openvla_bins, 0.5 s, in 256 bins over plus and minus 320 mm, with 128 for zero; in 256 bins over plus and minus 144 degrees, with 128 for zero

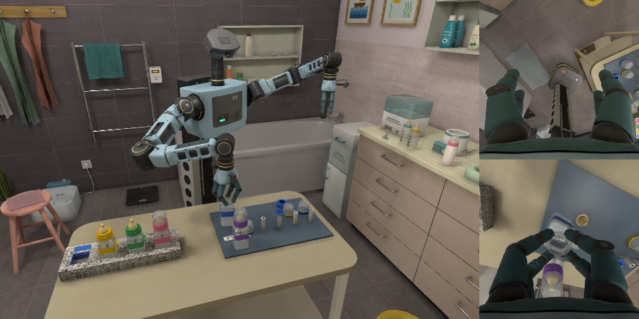R -48 149 1123, 1 91 42, 79 -26 55, 14, tips 19 -15 130, 19 15 131, -19 16 131, -19 -16 130. L 422 -255 1462, 0 91 42, -21 41 -89, 112, tips 19 66 131, 19 -66 131, -19 -66 131, -19 66 131. Base. Camera 757, 0 -91 -42

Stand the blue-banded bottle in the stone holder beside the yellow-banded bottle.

101 94 101 128 127 128 1 128 128 128 128 128 128 128 128 128 128 128 128 128 128 128 128 128 128 255 128 128 128 128 128 128 128 128 128 128 128 128 128 128 128
